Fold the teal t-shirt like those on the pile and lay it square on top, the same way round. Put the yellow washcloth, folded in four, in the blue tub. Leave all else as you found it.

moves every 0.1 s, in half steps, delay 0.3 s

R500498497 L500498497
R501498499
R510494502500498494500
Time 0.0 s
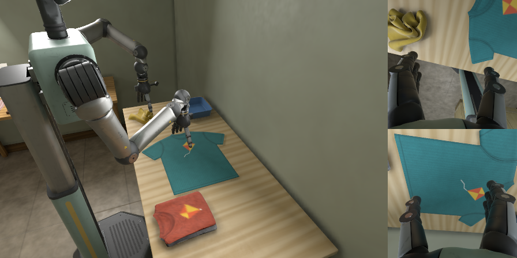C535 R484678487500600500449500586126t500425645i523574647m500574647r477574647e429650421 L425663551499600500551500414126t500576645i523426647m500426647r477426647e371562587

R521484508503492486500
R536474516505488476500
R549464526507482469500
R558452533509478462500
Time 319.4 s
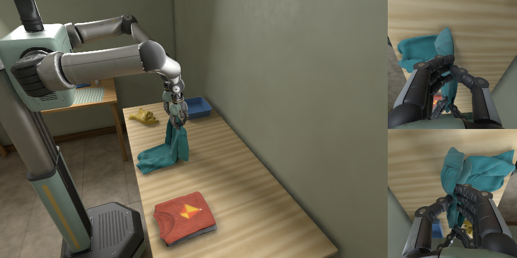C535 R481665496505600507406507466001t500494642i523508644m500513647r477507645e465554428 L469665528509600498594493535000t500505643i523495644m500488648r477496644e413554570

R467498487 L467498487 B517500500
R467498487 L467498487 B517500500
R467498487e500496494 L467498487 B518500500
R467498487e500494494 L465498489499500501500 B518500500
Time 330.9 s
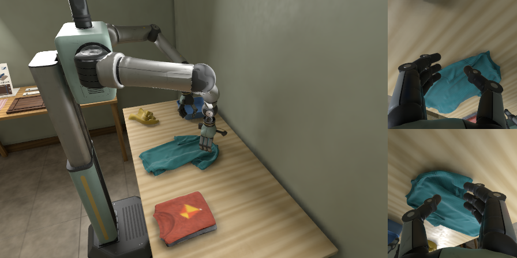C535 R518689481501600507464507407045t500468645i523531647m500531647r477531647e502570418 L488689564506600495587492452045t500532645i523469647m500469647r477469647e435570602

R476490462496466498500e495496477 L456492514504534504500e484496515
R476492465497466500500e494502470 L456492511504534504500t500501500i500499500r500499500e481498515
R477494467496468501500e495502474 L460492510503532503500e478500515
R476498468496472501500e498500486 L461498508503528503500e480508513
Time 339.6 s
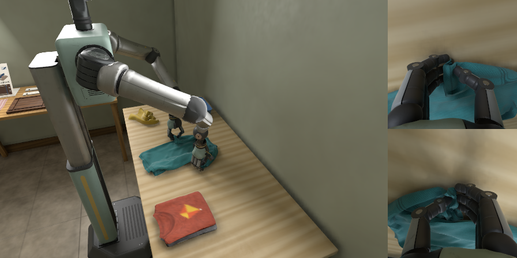C535 R509720477504600503426505433004t500492641i523513644m500514644r477514645e497598419 L470720543505600501599495513006t500509641i523486644m500485645r477486645e434602593

R500504500t500503500i500498500m500497500r500498500 Lt500496499i500502500m500504499r500502500
Li500502500m500504499r500502500
Rt500502500 Lt500498499i500501500r500501500
Rt500500501r500500501 Lt500500501i500499501m500503500r500500501
Rt500503499i500498500m500496500r500498500 Lt500496499i500501500m500505499r500501500
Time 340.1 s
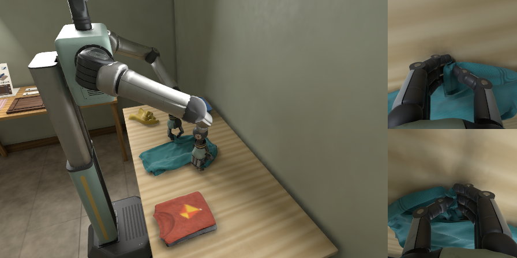C535 R509720477504600503426505433002t500493642i523510645m500513645r477510645e496598420 L469720543505600501599495513004t500508642i523489645m500486645r477489645e434602592

Rt500504499m500495500 Lr500502499
Rt500505498 L499504501t500494498i500503499m500506499r500503499
Ri500498499r500498499
Rt500505498i500498500m500494499r500498500 L497504503
hold
R500504500 Li500501500r500501500
Rt500505498 Lt500494498
Rt500506498 Li500501500m500507498
Rm500493499r500499500 Li500501500r500501500
Ri500499500
Li500501500
Rt500506497i500498499r500499499
R500500500m500492498 L497498503
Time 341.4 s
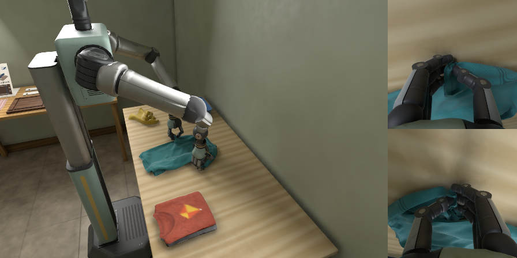C535 R509720477504600503426505433001t500494642i523506645m500513646r477506645e497598420 L469720543505600500599495513003t500507642i523493644m500486646r477493645e434602593

R500492497499496501500 L498486504500504503500r500501500
R502480496499492501500m500492498r500499500 L503474506500508506500t500494498i500501500m500508498
R505468493497490503500 L505462509500512506500
R506464489496486504500 L505460514500516506500i500501500r500502500
R508466488497484503500 L505464520500520506500t500493497m500509497
R512472483499480501500 L506472527500524503500i500502499r500502499
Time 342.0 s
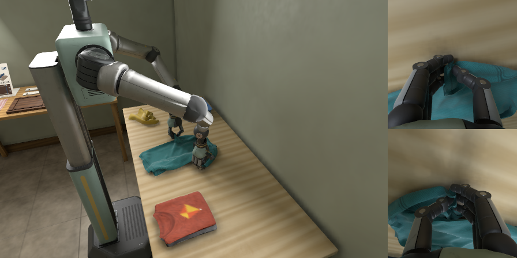C535 R510717476503600502429503430000t500494642i523505644m500512646r477506644e498595419 L470716545502600500600498509002t500506642i523493644m500486646r477493645e435598594

R516476479499476501500 L509476536501530501500
R518478475499474501500 L511480541500532500500m500510497
R521480473500474500500 L512482546500532500500i500501500
R521482473500474500500 L512486546500532500500
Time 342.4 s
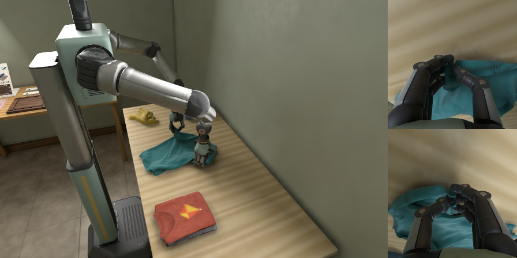C535 R512711473501600501439501421000t500494642i523505644m500512646r477505644e499590417 L471709550500600500600500492002t500506642i523494644m500486647r477495644e435592597

R521484473500474500500 L515488543500532500500
R524488473501474499500 L517490539499532499500
R522490474504474499500 L518492535497532497500
R519490474506476500500 L516494532496530496500
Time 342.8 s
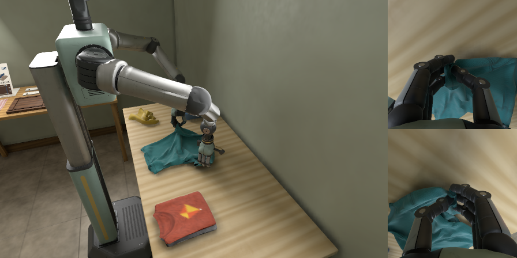C535 R517707468500600500456500410000t500494642i523505644m500512646r477505644e500585413 L475706559499600500595500469002t500506642i523495644m500486647r477496644e433587600

R519490474507476502500 L519494532495530494500
R518492475507476502500 L517496530494530497500
R516494477507478502500 L516498526494528497500t500493497
R512496481504482502500 L515496522497522497500
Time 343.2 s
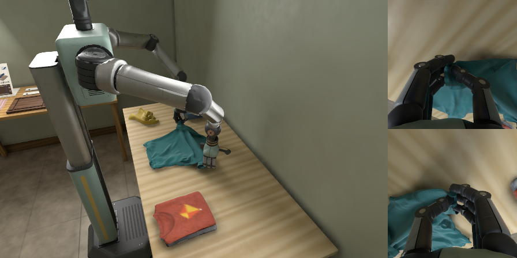C535 R522705462500600504473503404000t500494642i523505644m500512646r477505644e499582408 L479704566501600497585497447001t500506642i523495644m500486647r477496644e432584603

R510496485503486500500t500507497 L511496517499516499500
R506498489503492500500 L507498510499512499500
hold
hold
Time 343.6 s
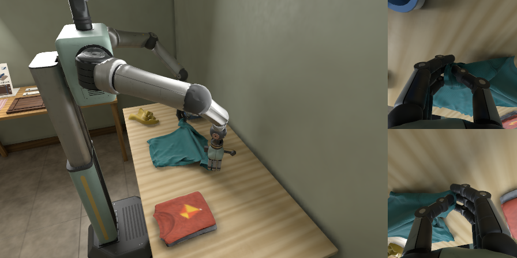C535 R525704458497600508489507401000t500494642i523505644m500512646r477505644e499580405 L483704571502600493573493432001t500506642i523495644m500487647r477496644e432582603

hold
hold
hold
hold
hold
